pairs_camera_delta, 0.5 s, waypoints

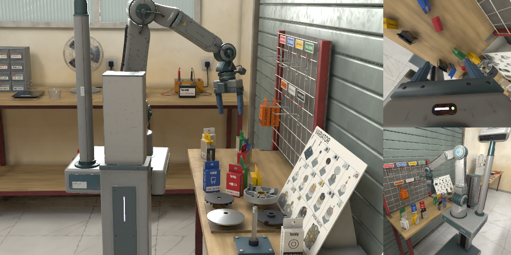R 150 -63 1922, 11 98 17, 73 3 -68, 86. Base. Camera 674, 1 -97 -24

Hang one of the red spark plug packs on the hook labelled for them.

position x=+10 y=+133 z=-149 rotation rx=+26.9 ry=-10.5 rz=-11.0 | base forward=+0 left=+0 turn_left=+0.0
